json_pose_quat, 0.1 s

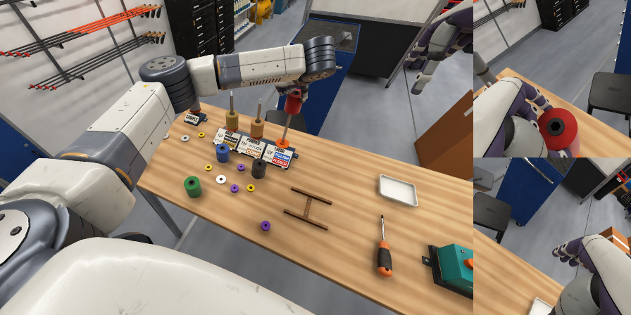R 610 -134 455, 0 0 -100, 100 0 0, 96, tips 15 -12 123, 21 106 124, 4 106 125, -13 107 122, -28 104 102. L 706 94 290, 34 -21 -91, -53 -84 0, 32, tips 15 -15 124, 15 -79 125, 6 -45 63, -10 -43 56, -22 -42 50. Base. Head 25 51. Camera 119 33 645, 57 27 -78, 43 -90 0
{"right": {"position": [0.610, -0.134, 0.455], "rotation": [0.000, 0.707, 0.707, 0.000], "gripper": 0.096, "thumb": [0.015, -0.012, 0.123], "index": [0.021, 0.106, 0.124], "middle": [0.004, 0.106, 0.125], "ring": [-0.013, 0.107, 0.122], "little": [-0.028, 0.104, 0.102]}, "left": {"position": [0.706, 0.094, 0.290], "rotation": [0.056, 0.940, -0.273, 0.199], "gripper": 0.032, "thumb": [0.015, -0.015, 0.124], "index": [0.015, -0.079, 0.125], "middle": [0.006, -0.045, 0.063], "ring": [-0.010, -0.043, 0.056], "little": [-0.022, -0.042, 0.050]}, "base": [0.000, 0.000, 0.000], "head": [0.441, 0.888]}

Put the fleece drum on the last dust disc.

{"left": {"position": [0.707, 0.094, 0.270], "gripper": 0.016, "thumb": [0.016, -0.035, 0.121], "index": [0.017, -0.061, 0.122], "middle": [0.006, -0.044, 0.063], "little": [-0.021, -0.042, 0.051]}}
